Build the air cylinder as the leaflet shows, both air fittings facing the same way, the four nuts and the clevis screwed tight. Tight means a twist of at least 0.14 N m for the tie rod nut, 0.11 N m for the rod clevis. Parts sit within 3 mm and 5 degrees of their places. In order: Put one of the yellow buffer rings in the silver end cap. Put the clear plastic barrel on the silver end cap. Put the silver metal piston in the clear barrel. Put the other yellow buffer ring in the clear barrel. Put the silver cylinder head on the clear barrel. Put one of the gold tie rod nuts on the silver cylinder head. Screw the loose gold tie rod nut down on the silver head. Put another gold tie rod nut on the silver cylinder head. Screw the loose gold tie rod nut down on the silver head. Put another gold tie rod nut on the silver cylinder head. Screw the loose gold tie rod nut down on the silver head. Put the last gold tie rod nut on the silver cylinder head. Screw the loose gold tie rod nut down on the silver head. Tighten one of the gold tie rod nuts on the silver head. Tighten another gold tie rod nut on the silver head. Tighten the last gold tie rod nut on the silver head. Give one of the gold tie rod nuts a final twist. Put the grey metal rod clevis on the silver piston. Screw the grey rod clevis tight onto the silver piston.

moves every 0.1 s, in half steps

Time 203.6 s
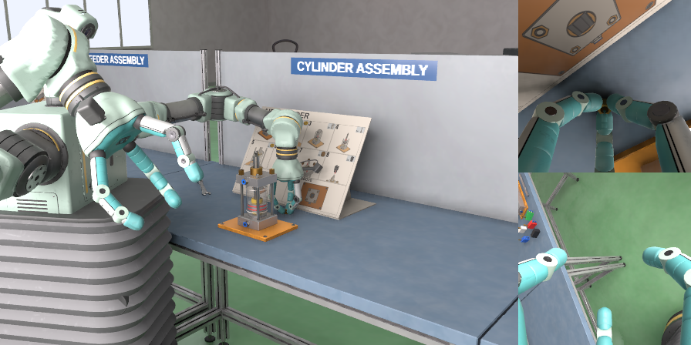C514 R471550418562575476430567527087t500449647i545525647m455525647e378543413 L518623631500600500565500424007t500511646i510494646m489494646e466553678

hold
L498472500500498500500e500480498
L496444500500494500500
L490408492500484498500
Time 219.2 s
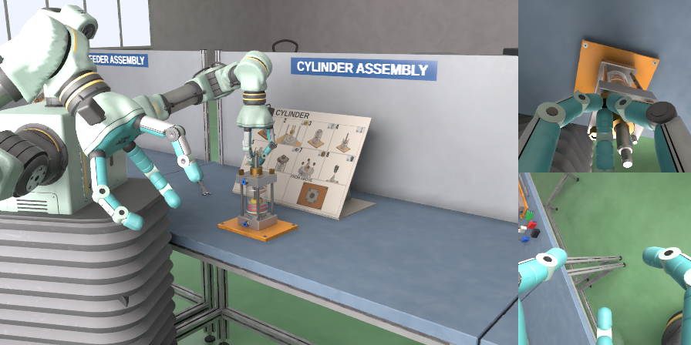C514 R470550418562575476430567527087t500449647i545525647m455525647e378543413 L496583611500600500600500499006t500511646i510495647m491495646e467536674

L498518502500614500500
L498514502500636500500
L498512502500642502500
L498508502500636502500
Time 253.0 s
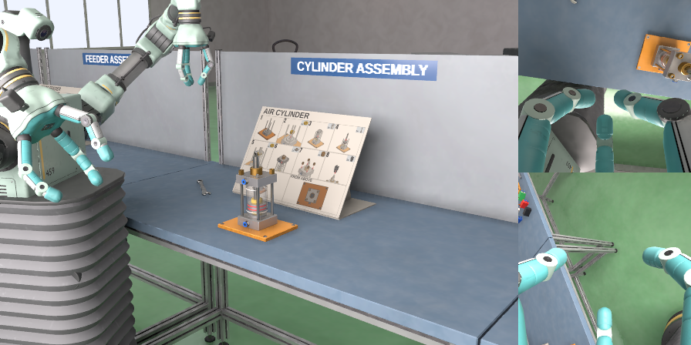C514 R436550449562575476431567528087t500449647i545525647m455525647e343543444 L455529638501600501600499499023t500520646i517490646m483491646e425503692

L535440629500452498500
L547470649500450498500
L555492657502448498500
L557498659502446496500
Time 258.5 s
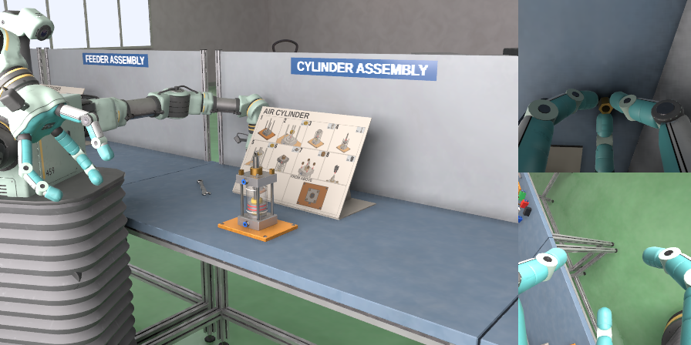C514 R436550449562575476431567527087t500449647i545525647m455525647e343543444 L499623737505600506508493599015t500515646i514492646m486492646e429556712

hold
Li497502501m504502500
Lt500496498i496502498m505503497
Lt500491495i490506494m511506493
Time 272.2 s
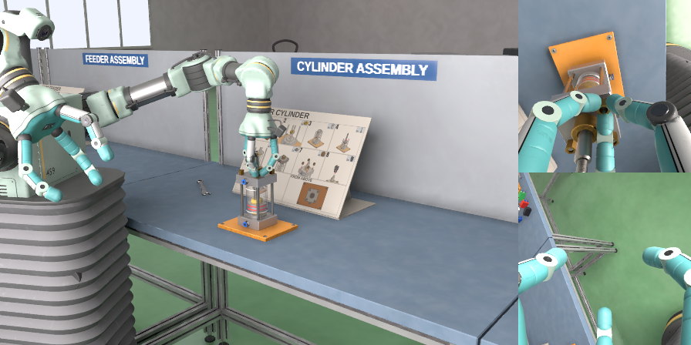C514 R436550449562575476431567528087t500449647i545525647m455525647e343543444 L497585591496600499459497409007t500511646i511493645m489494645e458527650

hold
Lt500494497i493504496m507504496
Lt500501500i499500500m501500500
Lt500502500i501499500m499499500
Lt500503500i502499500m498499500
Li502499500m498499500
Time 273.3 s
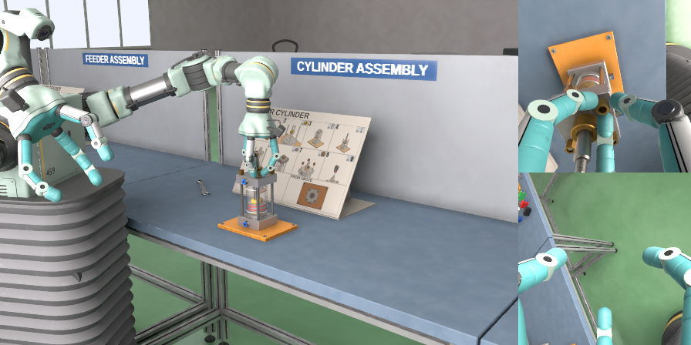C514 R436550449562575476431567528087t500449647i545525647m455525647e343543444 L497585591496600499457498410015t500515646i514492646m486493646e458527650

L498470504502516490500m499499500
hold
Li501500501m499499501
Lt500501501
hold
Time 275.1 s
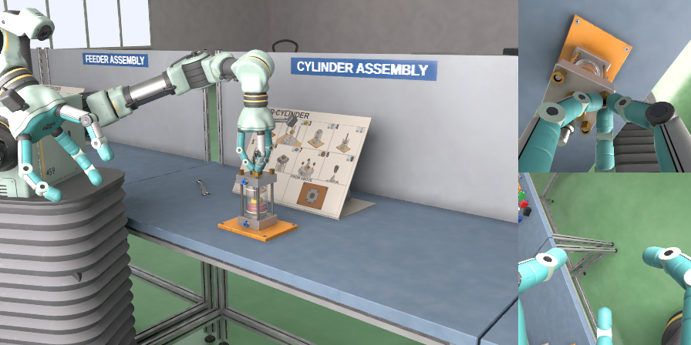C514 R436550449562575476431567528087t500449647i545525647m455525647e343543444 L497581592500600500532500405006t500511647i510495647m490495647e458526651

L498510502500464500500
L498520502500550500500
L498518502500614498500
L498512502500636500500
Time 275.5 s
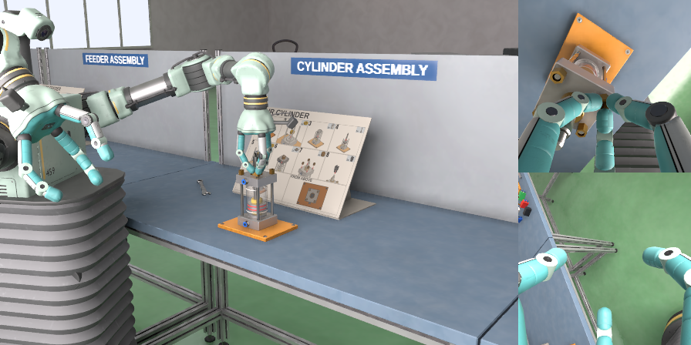C514 R436550449562575476431567528087t500449647i545525647m455525647e343543444 L497583592501600500524499403007t500511647i510494647m490494647e458527651

L498512504502642500500
L498510504502636500500
L498506504500596500500
L498500504500542502500
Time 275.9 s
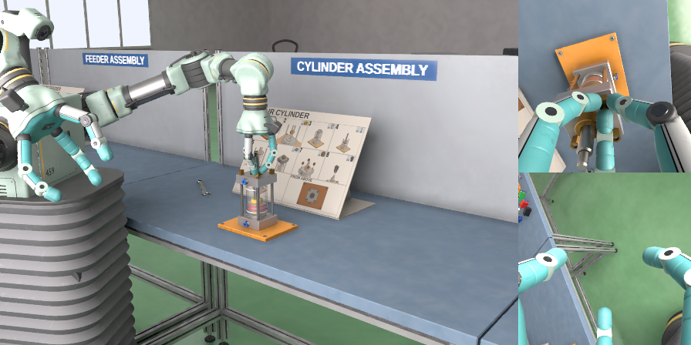C514 R436550449562575476431567528087t500449647i545525647m455525647e343543444 L497583592501600500449500414008t500512647i510493647m489494647e457525651

L498490504500468502500m502500499
L498484502500410502500
L498486502500374500500t500499499i499502499m502501499
L496492502500362500500i499501499m500501500
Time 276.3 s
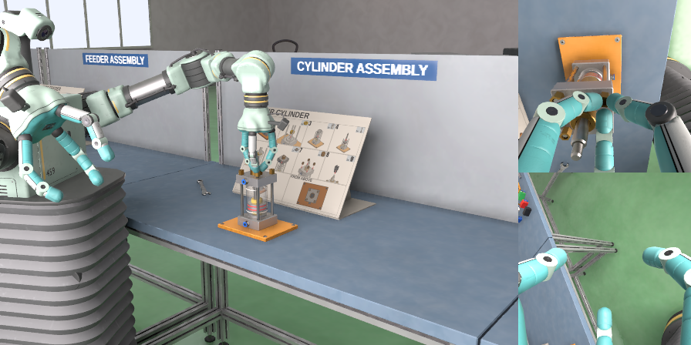C514 R436550449562575476431567527087t500449647i545525647m455525647e343543444 L497582592500600500486500401006t500511647i510495647m491494646e457525650

L496498502500360500500i499500500e508518496
L498500502500374500500i500499500
L500510502500454500500
L498520504500546500500
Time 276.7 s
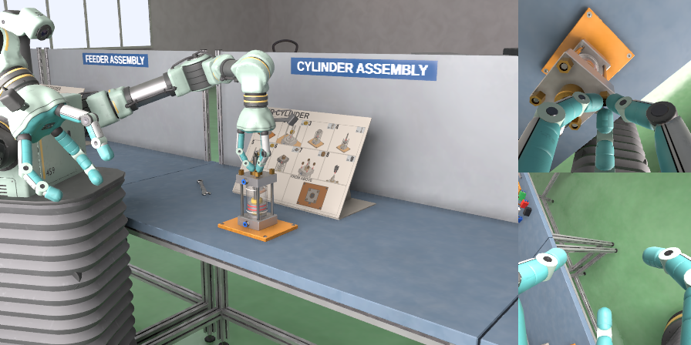C514 R436550449562575476431567527087t500449647i545525647m455525647e343543444 L497582592500600500553500415006t500511646i509495646m490495646e458527651

L498518504500614500500
L498512504500638500500m500499500
L498510502500642500500
L498510502500636500500t500500501i500501501
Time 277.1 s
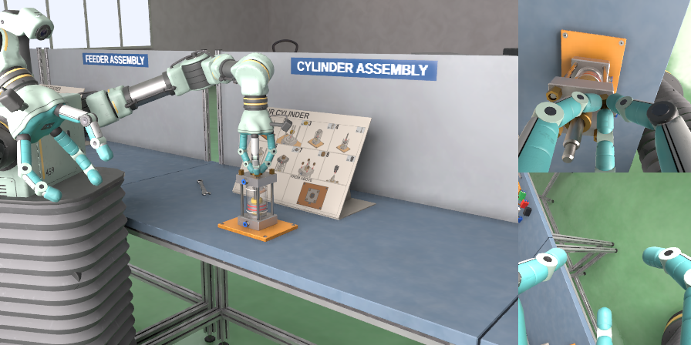C514 R435550449562575476431567528087t500449647i545525647m455525647e343543444 L497583592501600500482500402007t500511646i510494646m490495646e458526651

L498504504500596500500
L498498504500542500500t500497498i496503498m505503497
L498488502500468500500t500493496i491506495m508504496
L498480502500410500500t500492496i490506494m509505496
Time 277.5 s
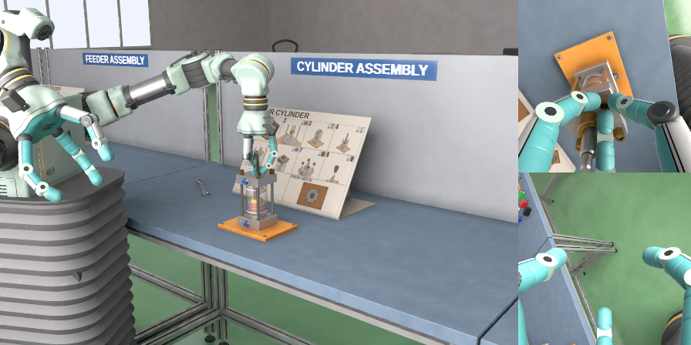C514 R436550449562575476431567528087t500449647i545525647m455525647e343543444 L497583592500600500450500413008t500512647i511493647m490495646e457525651

L498482502500374500500m509504496
L496492502500362500500t500498499i496503497m505503497
L498498502500358500500t500503502i503498502m497498502
L498502502500374500500e506520498
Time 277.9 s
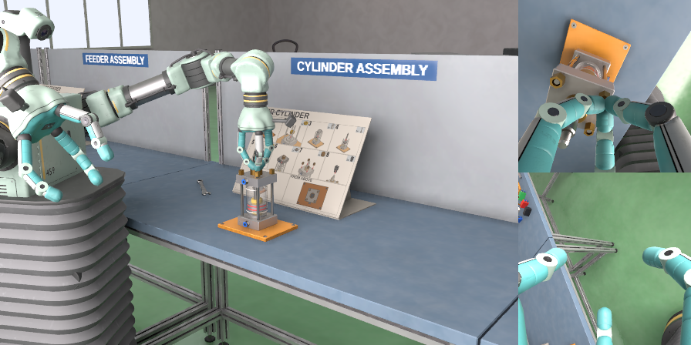C514 R436550449562575476431567527087t500449647i545525647m455525647e343543444 L497581592500600500528500404000t500509645i507496645m493496645e457525650

L498510504498454500500
L498522504500546500500
L498518504500612500500t500501500
L498514502500638500500
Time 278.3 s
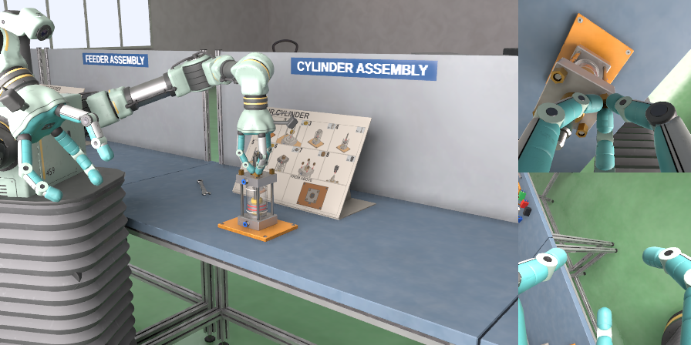C514 R436549449562575476431567527087t500449647i545525647m455525647e343543444 L497583592501600500525500403006t500511647i509494646m490495647e458527651

L498512502500644500500i501501501
L498510502502636500500
L498506502502596502500
L498498502502542502500
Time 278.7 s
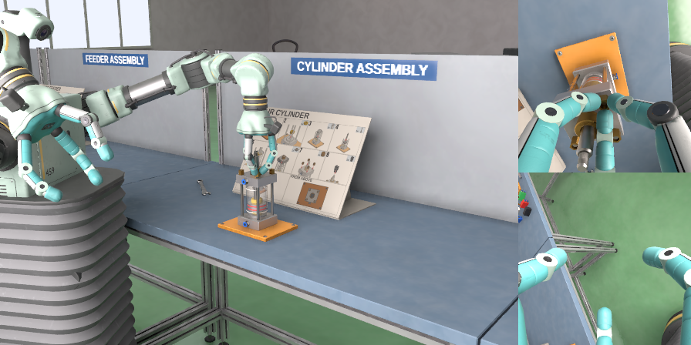C514 R436550449562575476431567528087t500449647i545525647m455525647e343543444 L497584592501600500449500414010t500512647i511492648m489494647e457525650

L498488502500468502500i499503499
L498480504500410500500t500498500m503501499
L498482504498374498500i498503498m503501498
L496490502500362498500m502501499
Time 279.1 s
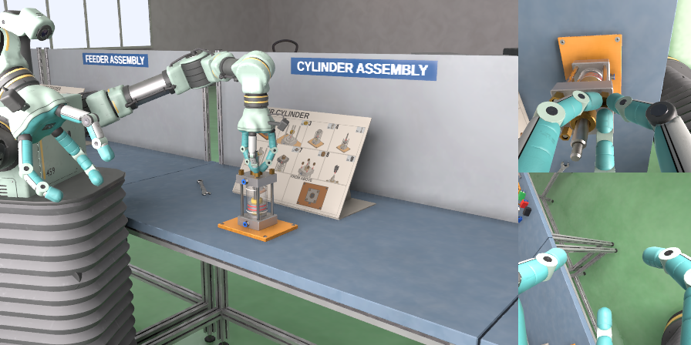C514 R436550449562575476431567527087t500449647i545525647m455525647e343543444 L497582592500600500485500401006t500511647i511495647m490494647e457525650

L498498502500358500500i499500500m500500499
L498502502500374500500i500499500m499500500
L498512502500454500500
L498520502500548500500
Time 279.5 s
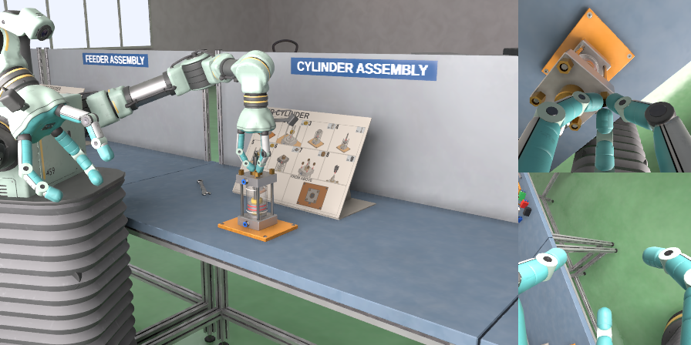C514 R436550449562575476431567528087t500449647i545525647m455525647e343543444 L497582592500600500553500415006t500511647i510495646m491495646e458526650

L498518504500614500500e504512498
L498512504500636500500
L498512504500642500500m500500501
L498510504500636502500t500500499
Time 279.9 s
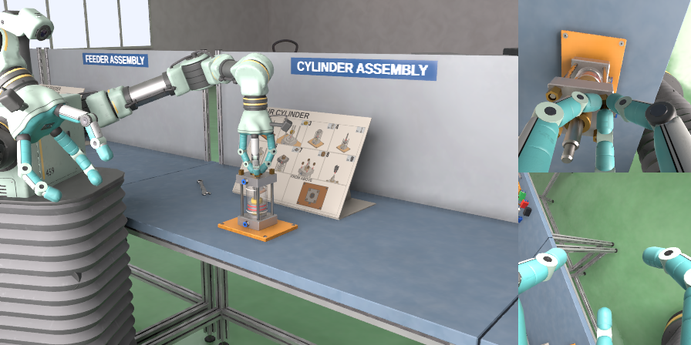C514 R435550449562575476431567528087t500449647i545525647m455525647e343543444 L497583591501600500482500402007t500511647i510494646m490495646e458526651

L498504504500596502500i500501501
L498498504500542502500m502500500
L498488502500468500500
L498482502500410500500t500499500i498503499m503500499
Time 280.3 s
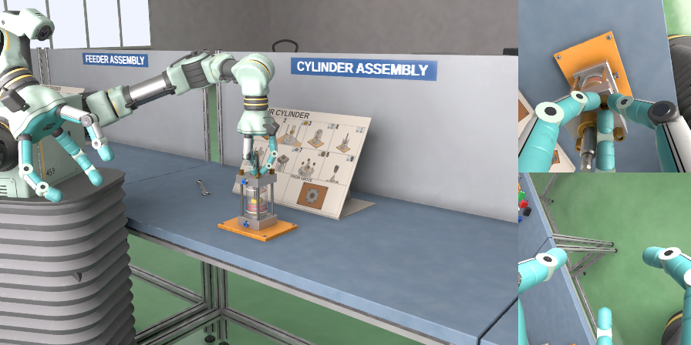C514 R436550449562575476431567528087t500449647i545525647m455525647e343543444 L497583592500600500450500413010t500512646i512493648m489494648e457525650

L498482502500374500500i497503499
L496490502500370500500i498501499
L498498502500406500500
L498500504500452500500i500499500m500501500
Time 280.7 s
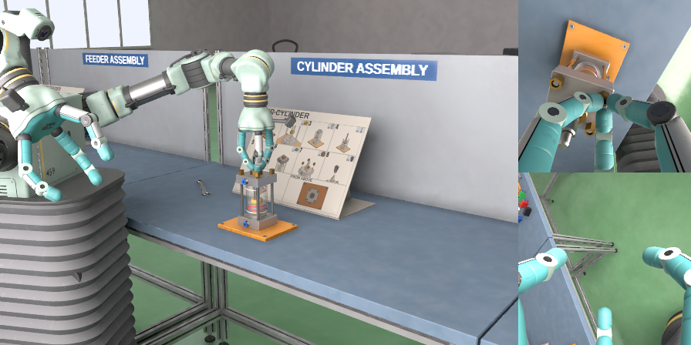C514 R436550449562575476431567527087t500449647i545525647m455525647e343543444 L497581591500600500514500401006t500511646i509495647m491494647e457525650

hold
hold
hold
L498498502500452500500
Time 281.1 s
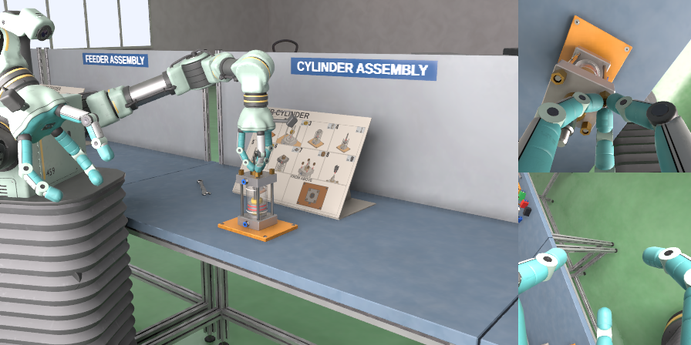C514 R436550449562575476431567527087t500449647i545525647m455525647e343543444 L497582592500600500526500404006t500511646i509495647m491495647e457526651

L498500502500420500500
L498510502500466500500
L498520502500550500500
L498520504500612500500
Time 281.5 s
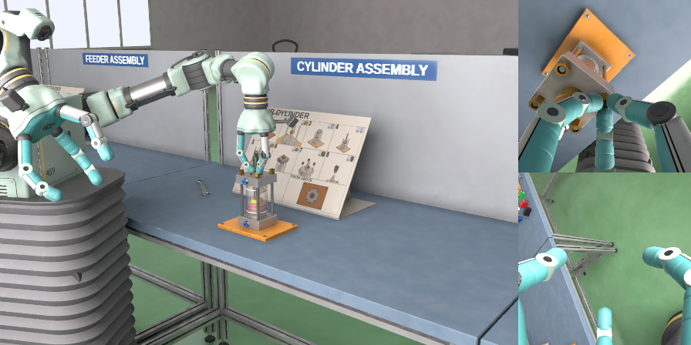C514 R436550449562575476431567528087t500449647i545525647m455525647e343543444 L497583592500600500542500409006t500511646i509494646m491495647e458527651

L498514502500636500500i501500500
L498512502500642500500i501501500m500499500
L498510502500636500500
L498504502500596500500
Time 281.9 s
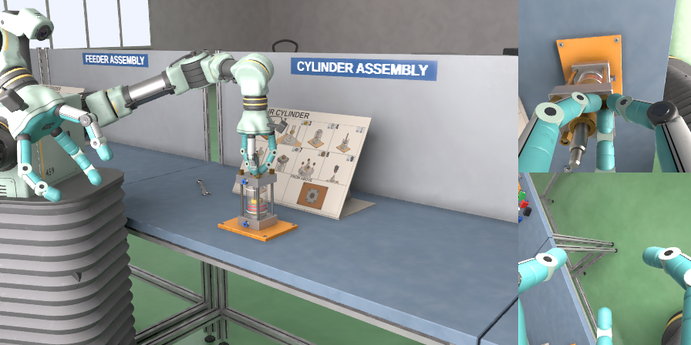C514 R435550449562575476431567528087t500449647i545525647m455525647e343543444 L497583592501600500472500404007t500511646i510493646m490494647e457525651

L498498504500542500500
L498490504500468502500m502500499
L498484502500410502500t500499500i501503501e502506494
L498486502500374500500
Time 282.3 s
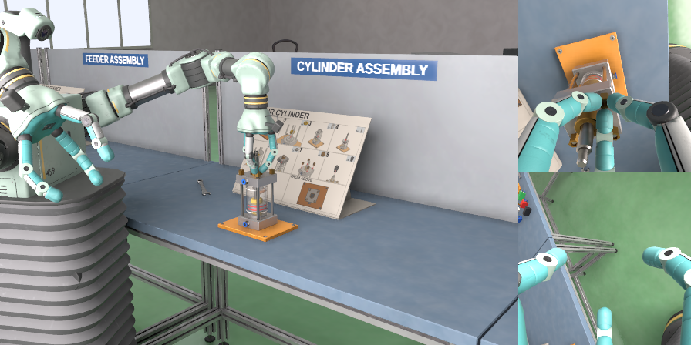C514 R436550449562575476431567528087t500449647i545525647m455525647e343543444 L497582592500600500466500406007t500511647i510494647m490494647e457525650

L498492502500362500500i499501500
L498496504500358500500i499499499
L498500504500374500500
L498510502500454500500i500499500
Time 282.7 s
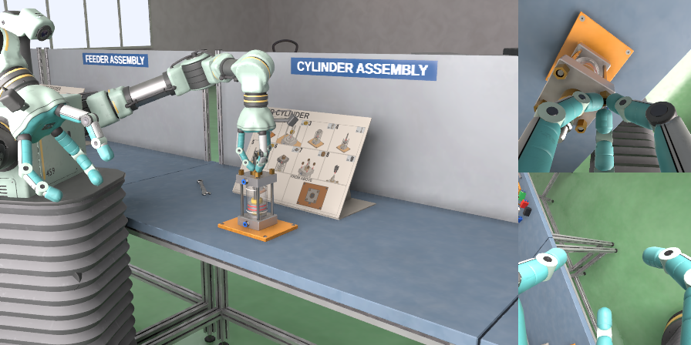C514 R436550449562575476431567527087t500449647i545525647m455525647e343543444 L497582592500600500547500411006t500511647i510495646m491494646e458526651

L498522502500548500500
L498520502500614500500
L498512504500636500500
L498510504500642500500m500501500
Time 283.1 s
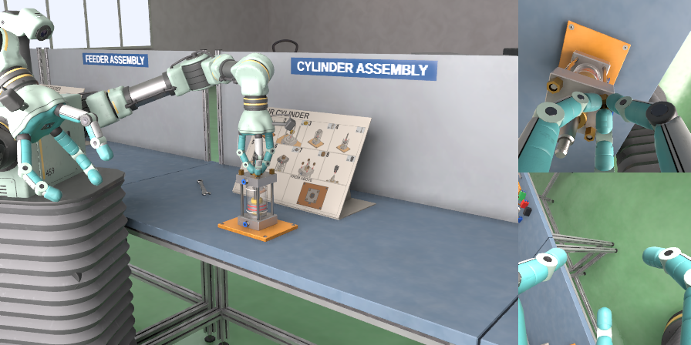C514 R435549449562575476431567527087t500449647i545525647m455525647e343543444 L497583592501600500503500400007t500511647i510494647m490494646e458526651

L498510504502636500500
L498506502502596500500i499501500m500501501
L498500502500542500500
L498492502500468502500
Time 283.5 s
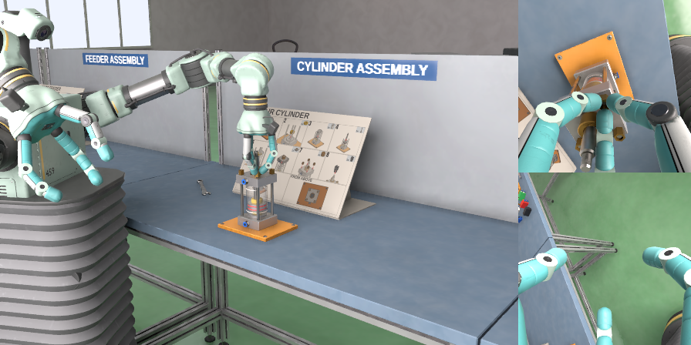C514 R436550449562575476431567528087t500449647i545525647m455525647e343543444 L497583592501600500446500416007t500511647i510493647m490494647e457525650

L498484504500410502500i499502500
L498486502500374500500
L496490502500360500500
L496498502500358500500e508518496
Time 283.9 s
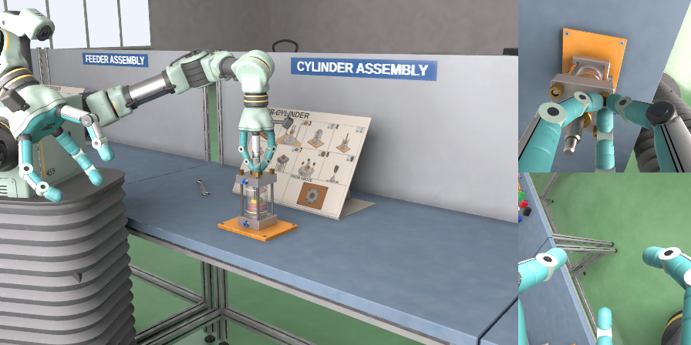C514 R436550449562575476431567527087t500449647i545525647m455525647e343543444 L497582592500600500507500400006t500511647i509495647m490495647e457525650

L498500502500374500500i500499500
L500512504500454500500
L498520504500546500500
L498520504500614500500
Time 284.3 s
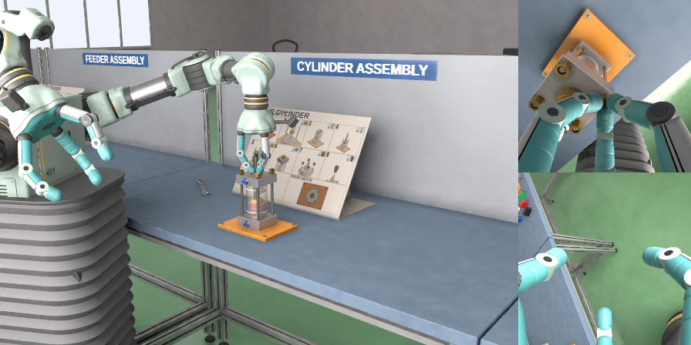C514 R436550449562575476431567527087t500449647i545525647m455525647e343543444 L497583592500600500549500413006t500511647i509494647m490495647e458527651

L498512502500638500500i501500500m500499499
L498512502500644500500
L498510502500636500500i500501500
L498504504500596500500m501500500
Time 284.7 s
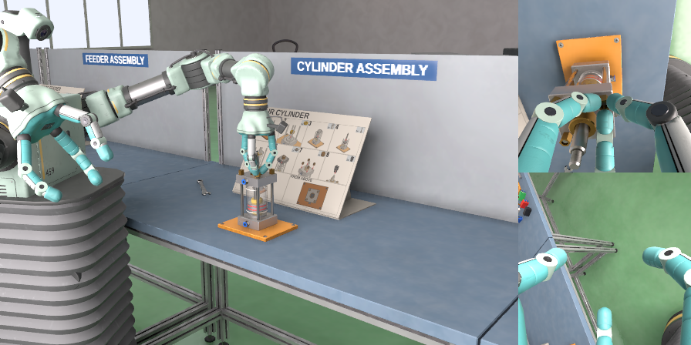C514 R436550449562575476431567528087t500449647i545525647m455525647e343543444 L497584591501600500462500408009t500512647i511493647m489494646e458526650

L498496504500542500500i499503500
L498486504500468500500i498503499
L498478504500410500500i498503499m503501499
L498482502500374500500i497503498m503501499
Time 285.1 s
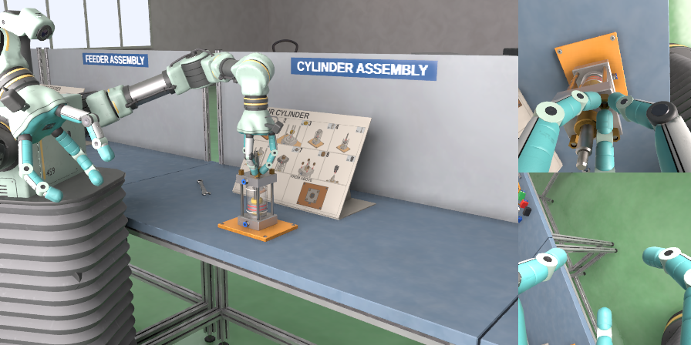C514 R436550449562575476431567528087t500449647i545525647m455525647e343543444 L497583592500600500465500406008t500512647i511494647m490494647e457525650

L498490502500362500500i498501499
L498498502500358500500m500501500
L498500502500374500500i500499500m499500500
L498512502500454500500
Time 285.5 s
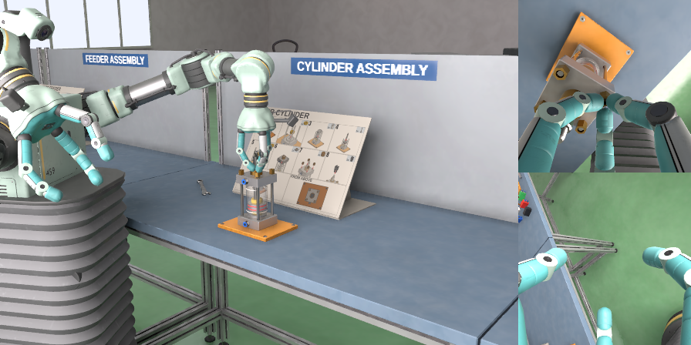C514 R436550449562575476431567527087t500449647i545525647m455525647e343543444 L497582592500600500546500411005t500511647i509495646m491495646e457526650

L496522502500546500500
L498520502500612500500
L498512504500636500500
L498510504500644500500
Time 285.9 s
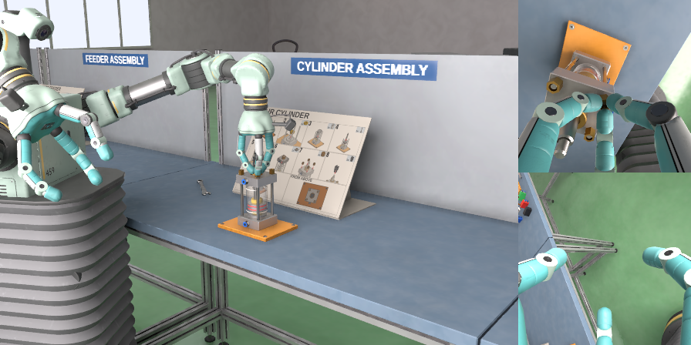C514 R435549449562575476431567527087t500449647i545525647m455525647e343543444 L497584592501600500504500400007t500511647i510494646m490494646e458526650

L498510504500636502500i500501501m501500500
L498504504500596502500
L498498504500542502500
L498490502500468500500e502506496
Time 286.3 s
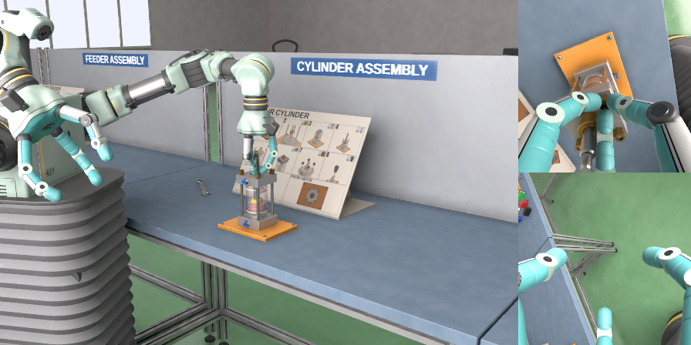C514 R436550449562575476431567528087t500449647i545525647m455525647e343543444 L497583592500600500445500416008t500511647i510493647m489494647e457524650

L498484502500410500500m502500500
L498486502500374500500i499502499
L496492504500370500500
L496496502500406500500i500500499m499500500
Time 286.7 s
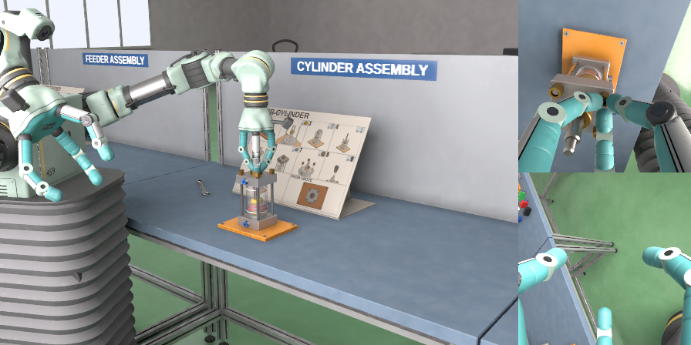C514 R436550449562575476431567527087t500449647i545525647m455525647e343543444 L497582592500600500506500400006t500511647i510495647m491494647e457525650

Li500499500m499500500
L498498502
hold
hold
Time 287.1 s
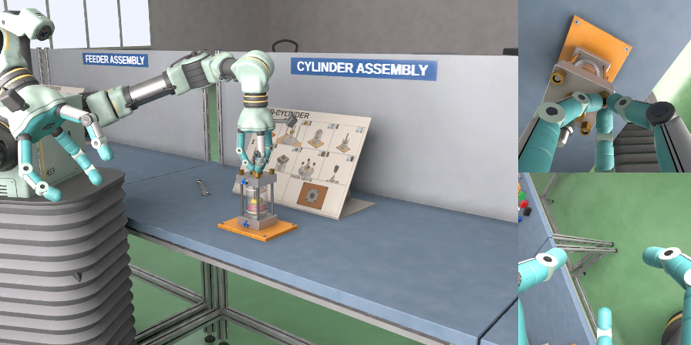C514 R436550449562575476431567527087t500449647i545525647m455525647e343543444 L497582592500600500526500404006t500511647i510494647m490494647e457526650

L498498502500452500500
L498500504500418500500
L498510502500464500500
L498520504500550500500
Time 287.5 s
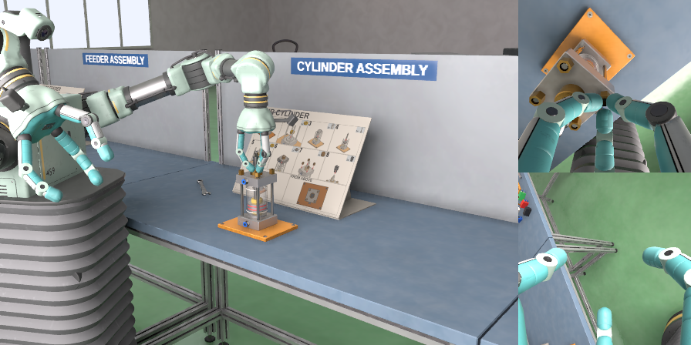C514 R436550449562575476431567528087t500449647i545525647m455525647e343543444 L497582592500600500553500415006t500511647i510494647m490494647e458526651

L498520502500614500500
L498512504500636500500
L498510502500642500500i500501500
L498510504500636500500m501500500
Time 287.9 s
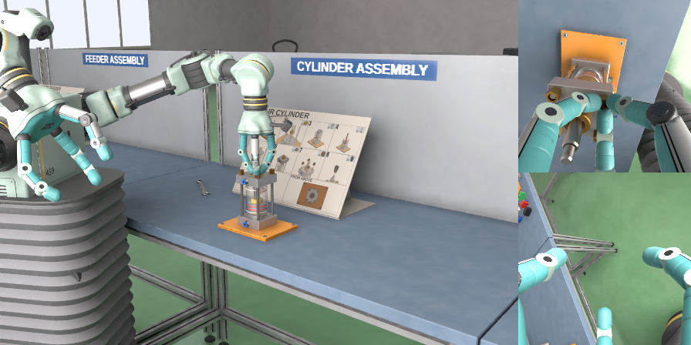C514 R435550449562575476431567528087t500449647i545525647m455525647e343543444 L497584592501600500482500402007t500511646i510493647m489494647e457526651

L498504504500596500500i500502500
L498498504500542502500
L498490504500468502500i500503500m502501500
L498484502500410502500
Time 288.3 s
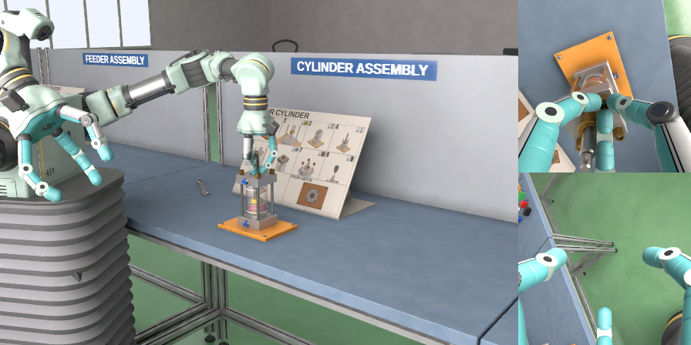C514 R436550449562575476431567528087t500449647i545525647m455525647e343543444 L497583592500600500446500416008t500512647i510493647m489494647e457525650

L498486502500374500500m502501499
L498492502500362500500i499500500m500500499
L496498502500358500500e508518496
L498500502500374500500i500499500
